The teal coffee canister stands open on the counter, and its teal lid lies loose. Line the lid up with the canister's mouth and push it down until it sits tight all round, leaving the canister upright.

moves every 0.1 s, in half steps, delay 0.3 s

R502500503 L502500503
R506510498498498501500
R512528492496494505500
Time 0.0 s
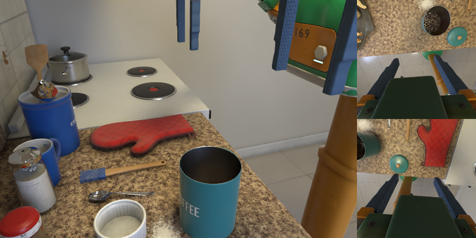C527 R506533402501600500470500595080e533482444 L538526324500600500470500595080e588480321

R517548486493488512500
R524562482490482517500
R526566478488480518500
R526564478486478519500
R523560477486476522500e498504516
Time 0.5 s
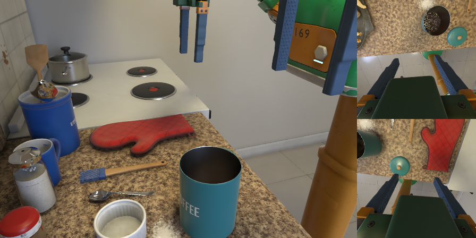C527 R509543399493600495461501592080e532483449 L538526324500600501470500595080e588480321

R522558478486476522500e498502508
R522560478486474522500e494506499
R523560477485474520500
R527564475485476520500
R528570474486476519500
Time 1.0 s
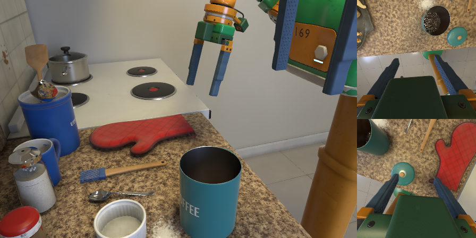C527 R515560392476595480442502581080e532484452 L538526324500600500470500595080e588480321

R531568474488480515500
R530560477491486511500
R524548482
R517536489497498502500
R511522495
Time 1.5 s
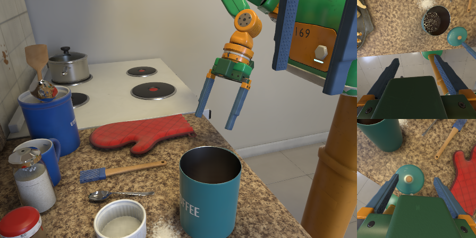C527 R523578385467587465427500568080e526493442 L538526324500600500470500595080e588480321

hold
hold
hold
hold
hold
